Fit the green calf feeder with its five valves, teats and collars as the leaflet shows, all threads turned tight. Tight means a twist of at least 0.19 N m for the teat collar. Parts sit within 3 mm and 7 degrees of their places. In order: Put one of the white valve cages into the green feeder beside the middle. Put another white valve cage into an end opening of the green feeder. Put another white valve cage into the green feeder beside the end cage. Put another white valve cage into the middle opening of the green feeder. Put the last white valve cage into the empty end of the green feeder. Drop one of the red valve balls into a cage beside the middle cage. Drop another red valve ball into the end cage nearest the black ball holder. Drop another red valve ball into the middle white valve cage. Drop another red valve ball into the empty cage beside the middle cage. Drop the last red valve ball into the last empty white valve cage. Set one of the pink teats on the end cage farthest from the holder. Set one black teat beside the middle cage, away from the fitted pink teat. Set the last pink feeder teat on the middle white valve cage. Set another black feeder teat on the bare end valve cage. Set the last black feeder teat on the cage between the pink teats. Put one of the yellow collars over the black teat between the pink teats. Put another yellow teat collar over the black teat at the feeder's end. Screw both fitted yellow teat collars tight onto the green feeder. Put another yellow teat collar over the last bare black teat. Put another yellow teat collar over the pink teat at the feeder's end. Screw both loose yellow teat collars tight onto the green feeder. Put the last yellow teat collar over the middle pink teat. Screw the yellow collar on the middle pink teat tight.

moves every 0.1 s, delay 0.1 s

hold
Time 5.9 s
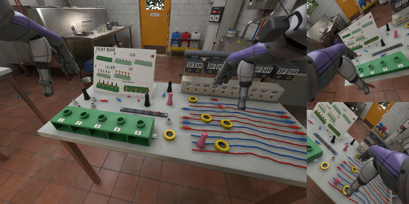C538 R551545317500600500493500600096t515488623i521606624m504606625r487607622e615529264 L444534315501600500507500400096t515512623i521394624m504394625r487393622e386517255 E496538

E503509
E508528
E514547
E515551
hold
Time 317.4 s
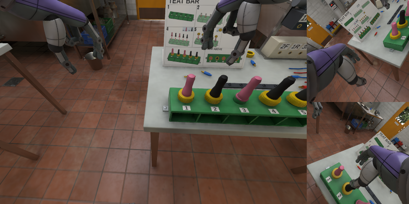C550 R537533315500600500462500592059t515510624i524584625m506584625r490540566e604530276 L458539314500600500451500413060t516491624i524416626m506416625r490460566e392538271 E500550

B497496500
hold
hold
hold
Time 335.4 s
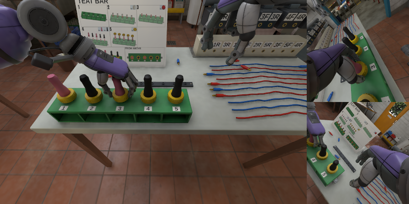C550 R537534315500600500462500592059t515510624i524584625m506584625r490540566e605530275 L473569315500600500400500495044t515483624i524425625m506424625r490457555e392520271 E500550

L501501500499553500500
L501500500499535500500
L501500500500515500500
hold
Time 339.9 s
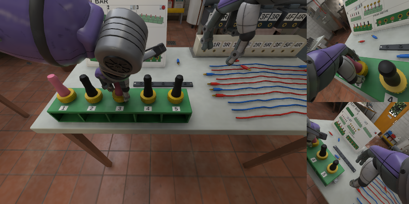C550 R537534315500600500462500592059t515510624i524584625m506584625r490540566e605530275 L473569315500600500562500421044t515483624i524424625m506424625r490460562e420497286 E500550

L501500500500555500500r500500497
L501501500500553499500
L501501500499553500500t503476495r500499497e457516467
L501501499499551500500
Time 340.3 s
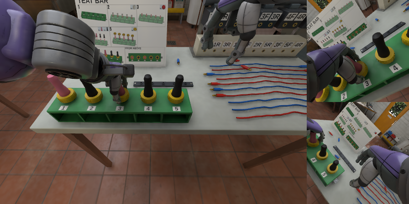C550 R537533315500600500462500592059t515510624i524584625m506584625r490540566e605530275 L473569315500600500490500400044t514484624i524425625m506424625r490459559e401504275 E500550

L501501499500549500500
L501501499500547499500r500499499
L501501499499544500500
L501501499499543500500e498515502
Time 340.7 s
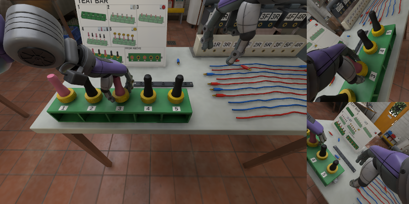C550 R537534315500600500462500592059t515510624i524584625m506584625r490540566e605530275 L473569315500600500430500428044t514484624i524425625m506424625r490458557e390510265 E500550

L501501499500544500500e501529510
L501501499500547500500
L501501498499551500500
L501501498499554501500
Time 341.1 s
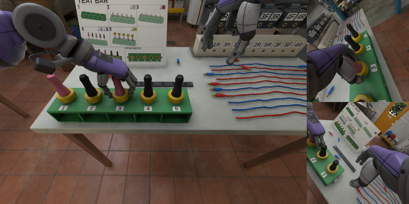C550 R537533315501600500462500592059t515510624i524584625m506584625r490540566e605530275 L473569315500600500401500483044t515484624i524425625m506425625r490458556e390519267 E500550

L501501498500554501500
L501500498500553500500
L501500498499537500500
L501500498499517501500
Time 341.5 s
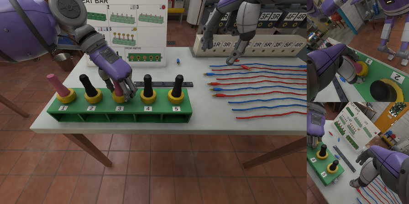C550 R537534315501600500462500592059t515510624i524584625m506584625r490540566e605530275 L473569315501600500415501553044t515484624i524425625m506425625r490458556e401524279 E500550

L500500498
hold
L500500498500501501500t502479496i499509498m499508498r500499499
Lt501491499i499504499m500503499
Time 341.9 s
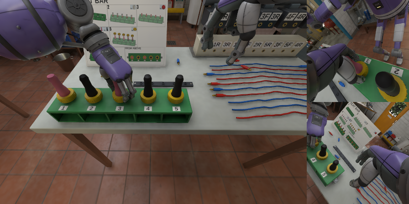C550 R537534315500600500462500592059t515510624i524584625m506584625r490540566e605530275 L473569315501600500419501559044t515485624i524425625m506426625r490458556e404524282 E500550

Lt500501500i500499500m501500500r500501500
Lt500501500m501499500r500501501
Lt500501500i500498500m500498500
Lt500501500i500497500m500497500
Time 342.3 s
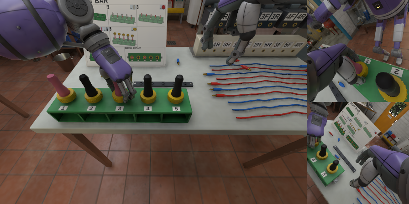C550 R537534315500600500462500592059t515510624i524584625m506584625r490540566e605530275 L473569315501600500420501560049t515488624i524424625m507424625r490458556e404524282 E500550

L500500500500499501500t500503500i500495500m500495500
L500500500500483501500i500495500m500495500r500501504e488496490
L500500500500462500500t500501500r500502506
L499500500501449500500t500499500r500502506e468491469
L499500500501447500500r500501505
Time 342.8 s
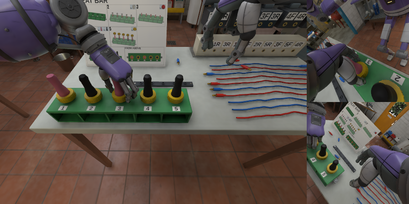C550 R537533315500600500462500592059t515510624i524584625m506584625r490540566e605530275 L473569315499600500407500538057t515490624i524418625m507419625r490459560e399523278 E500550

L500500501501448499500
L500501500500450499500
L500499500500452499500r500500501e490488484
L501499500501455499500
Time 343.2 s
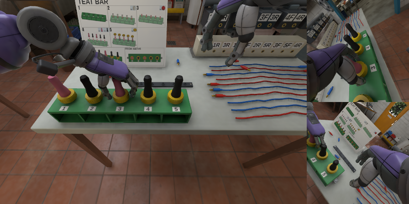C550 R537534315500600500462500592059t515510624i524584625m506584625r490540566e605530275 L473570315499600500406499466056t515489624i524418625m507418625r490460565e390520267 E500550

L501499500501454500500
L500499501500451500500e507500511
L500500501500447500500
L500500502501446499500
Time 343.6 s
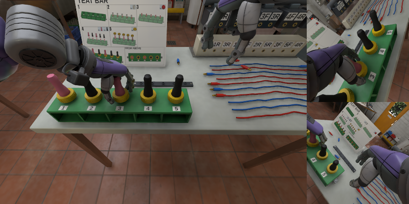C550 R537533315500600500462500592059t515510624i524584625m506584625r490540566e605530275 L473569315499600500446499416056t515489624i524418625m507418625r490460566e390516267 E500550

L500499501501445500500e537487535
L500499501500445500500e544483536
L500499501500445501500e550483535
L500500500500446501500e552476528
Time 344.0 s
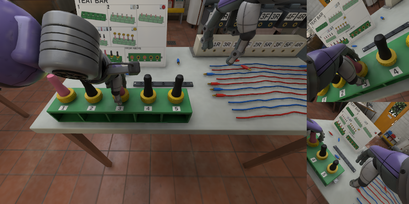C550 R537533315501600500462500592059t515510624i524584625m506584625r490540566e605530275 L473569315501600500519500402056t515489624i524418625m507418625r490460566e403513279 E500550

L499501500500446501500e552465519
L499500500500445501500e550466513
L499499499500450501500e542474508
L500499499500469501500
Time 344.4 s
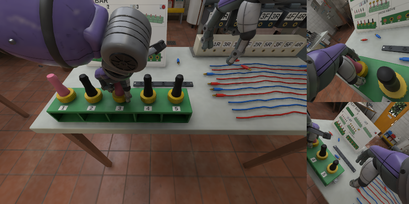C550 R537533315501600500462500592059t515510624i524584625m506584625r490540566e605530276 L473569315501600500582500442056t515489624i524418625m507418625r490460566e423501288 E500550

hold
L500501500
hold
hold
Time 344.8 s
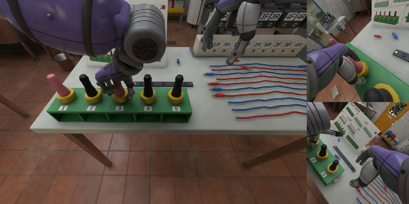C550 R537533315500600500462500592059t515510624i524584625m506584625r490540566e605530275 L473569315500600500594500467056t515489624i524418625m507418625r490460566e429498289 E500550

Lt500499500i500501500
Lt500495500i500505500m500505500
hold
Lt500495500i500505500m500505500
Lt500496500i500500501m500500501
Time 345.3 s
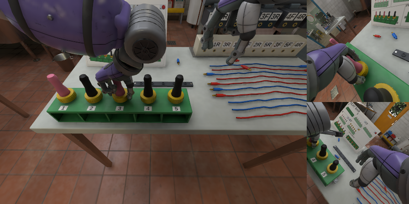C550 R537533315500600500462500592059t515510624i524584625m506584625r490540566e605530275 L473569315500600500594501466048t515485624i524422625m506422625r490460566e429498289 E500550

Li500502500m500501500
L500500500500503500500t501488498i499506499m500506498r500499498
L500500500499521500500t501480496i499511498m499511497r500500497e488495494
L500500500499541500500t501478495i499512498m499511497r500500497
L500500500500552500500t501477495i499513498m500513497r500500497e464497483
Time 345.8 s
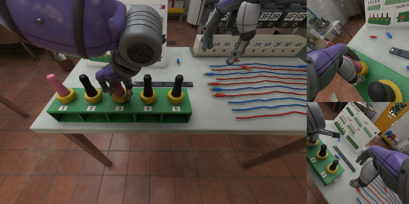C550 R537534315500600500462500592059t515510624i524584625m506584625r490540566e605530275 L473569315500600500586500449045t515483624i524423625m506423625r490460563e427498289 E500550

L500500500500553499500r500500497
L501500500500554499500r500500497e448518477
L501500500499554500500r500499497
L501500500500554500500
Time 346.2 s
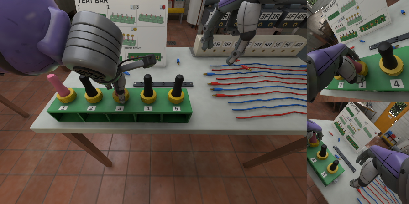C550 R537533315500600500462500592059t515510624i524584625m506584625r490540566e605530275 L473569315500600500528500404044t515483624i524424625m506423625r490460560e411500281 E500550

L501500499500555500500e458516466
L501501499500552500500m500512497r500499498
L501501499499549500500
L501501499499546500500
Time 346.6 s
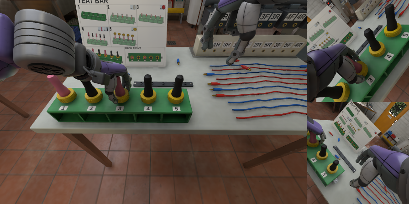C550 R537534315500600500462500592059t515510624i524584625m506584625r490540566e605530275 L473569315499600500456500410044t514483624i524424625m506424625r490458557e394507268 E500550

L501501499499544500500r500499499
L501500499500542500500e498517502
L501500499500545500500e501530510
L501501499499547500500
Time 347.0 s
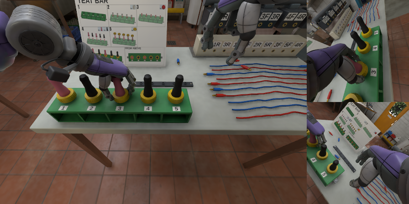C550 R537533315500600500462500592059t515510624i524584625m506584625r490540566e605530275 L473569315500600500412500452044t514483624i524424625m506424625r490457556e389512265 E500550

L501501499499550500500
L501501499500553500500
L501501498500555500500
L501500498499554500500
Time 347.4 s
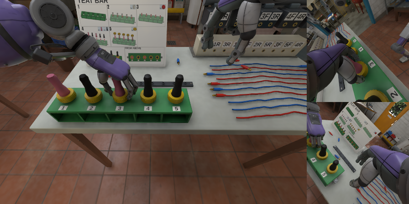C550 R537533315501600500462500592059t515510624i524584625m506584625r490540566e605530275 L473569315501600500402500520044t515484624i524425625m506425625r490457556e394521273 E500550

L501500499499538501500
L501500499500518501500
hold
hold
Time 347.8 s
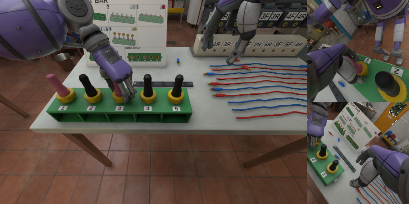C550 R537533315501600500462500592059t515510624i524584625m506584625r490540566e605530275 L473569315501600500419501559044t515484624i524425625m506425625r490457556e404524282 E500550

Lt501479496i499509498m501508498
Lt500491499i499504499m500503499
Lt500501500i500499500m499500500
L500500499t500501500m500499500
Lt500501500i500498500m500498500
L500500500500497501500t500501500i500497500m500497500e498495498
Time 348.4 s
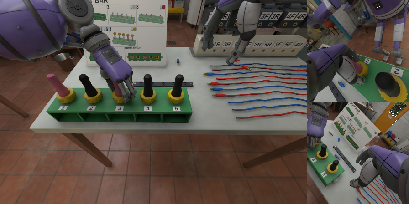C550 R537533315500600500462500592059t515510624i524584625m506584625r490540566e605530275 L473569315501600500420501559048t515487624i524424625m505424625r490457556e404524282 E500550

L500500500500479501500t500503500i500495500m500495500e485493487
L500500500500459500500i500495500m500495500r500502505
L499500500501449500500m501497500r500501505
L499500500501447500500t500499500r500501505e471492469
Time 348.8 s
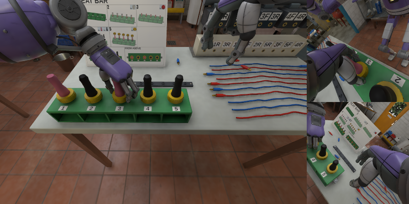C550 R537534315500600500462500592059t515510624i524584625m506584625r490540566e605530275 L473570315499600500406500534055t515490624i524419625m505419625r490458557e398523277 E500550

L500500500501448499500r500501505
L500500500500450499500r500501505
L500499500500454499500m500499500e491488486
L500499500500454499500
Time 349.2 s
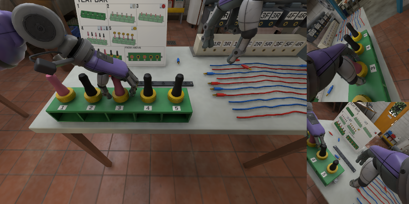C550 R537533315500600500462500592059t515510624i524584625m506584625r490540566e605529276 L473569315499600500407499464056t515489624i524418625m506418625r490460564e389519267 E500550

L500499500501453500500e503496503
L500500501500449500500
L500500502501447500500
L500500502501445500500
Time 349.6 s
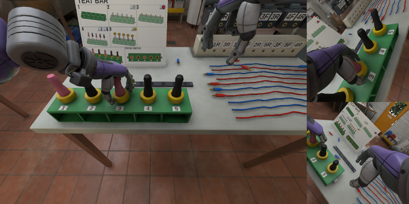C550 R537533315500600500462500592059t515510624i524584625m506584625r490540566e605530275 L473570315500600499448499414056t515489624i524418625m506418625r490460566e390517267 E500550

L500499501501445500500e539488536
L500499500500445500500e546483536
L500500500500445500500e550482533
L500500500500446501500e551473526
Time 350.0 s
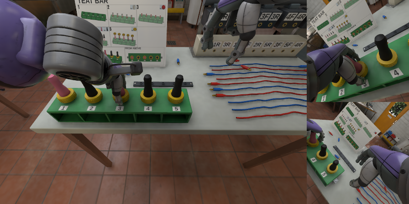C550 R537534315501600500462500592059t515510624i524584625m506584625r490540566e605530275 L473570315501600500522500403056t515489624i524418625m506418625r490460566e404513280 E500550

L499500500500445501500e552468519
L499499500500446501500e549471513
L500500500499454501500e539478508
L500500500499473501500
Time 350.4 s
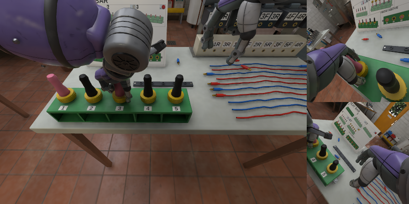C550 R537533315501600500462500592059t515510624i524584625m506584625r490540566e605530276 L473570315501600500584499445056t515489624i524418625m506418625r490460566e423502289 E500550

hold
hold
hold
Lt500495500i500505500m500504500
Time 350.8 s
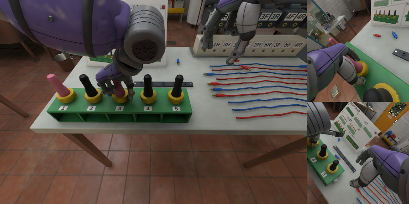C550 R537534315500600500462500592059t515510624i524584625m506584625r490540566e605530275 L473570315500600500594500467056t515489624i524418625m506418625r490460566e429499290 E500550

Lm500505500
Lt500495500i500505500m500505500
Lt500501500i500505500m500505500
Lt500501500i499500500m500505500
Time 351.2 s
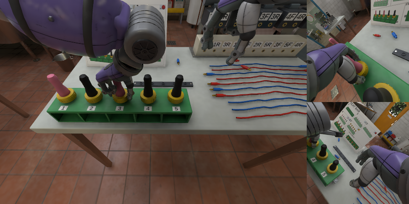C550 R537534315500600500462500592059t515510624i524584625m506584625r490540566e605530275 L473570315500600500594500466048t515486625i524423625m506423625r490460566e429499290 E500550

L500500500500503500500t500496500i499502500m500501500
L500500500500521500500t501486498i499506499m500505498r500500498e490495494
L500500500500541500500t501478496i499511498m500509497r500500497
L500500500500551500500t501477495i499512498m500511497r500500497
L501500500500553500500t501477495i499513498m500512497r500500497
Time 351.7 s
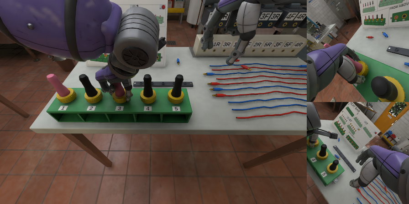C550 R537533315500600500462500592059t515510624i524584625m506584625r490540566e605530275 L473570315500600500581500441045t515484624i523424625m506424625r490459564e424498287 E500550

L501500500500554499500r500500497e450514476
L501500500500554499500r500500497
L501500500500554500500r500499497
L501500500500554500500
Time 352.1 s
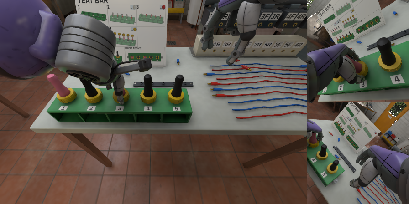C550 R537533315500600500462500592059t515510624i524584625m506584625r490540566e605530275 L473570315500600500519500402044t514483624i523424625m506424625r490459560e405502278 E500550

L501500499499551500500r500499498e468514471
L501500499499549500500
L501500499500546500500r500499498
L501500499500544499500
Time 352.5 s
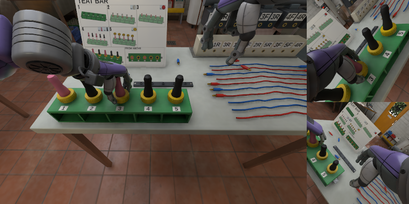C550 R537534315500600500462500592059t515510624i524584625m506584625r490540566e605530275 L473570315499600500449499414044t514483624i523424625m506424625r490458557e392509266 E500550

L502500499499542500500e497517502
L502500499499545500500e502529511
L502500498499547500500
L501500497499550500500t497476495m500509498r500499500
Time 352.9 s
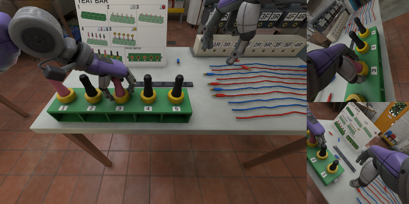C550 R537533315501600500462500592059t515510624i524584625m506584625r490540566e605530275 L473570316500600500409500459044t518484624i523424625m506426625r490457556e390516266 E500550

L501500496499553501500
L502501494499556501500t491477495i501515498
L501501495499556500500t487478495i500514497m503509497
L500500499499540500500t484478495m502510497
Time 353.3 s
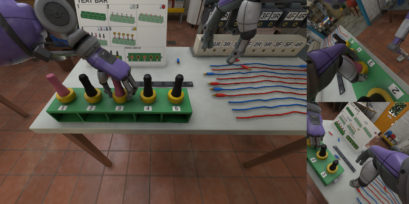C550 R537533315501600500462500592059t515510624i524584625m506584625r490540566e605529276 L473570315500600501404500528041t525482624i523425625m504426625r490457556e397522276 E500550

L501500503500520500500t482479494i499508498m501511496
hold
hold
Lt482484496i500507499m501510497
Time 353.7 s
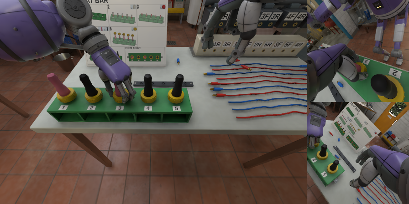C550 R537533315501600500462500592059t515510624i524584625m506584625r490540566e605530276 L473570314501600500419501558037t528479624i523428625m505426625r490457556e403524281 E500550

Lt494494499i500503499m501504499
Lt500501500i500499500m500499500
hold
L502500502500501501500t497502500i500499500m500498500
Lt496502500i500498500m500498500
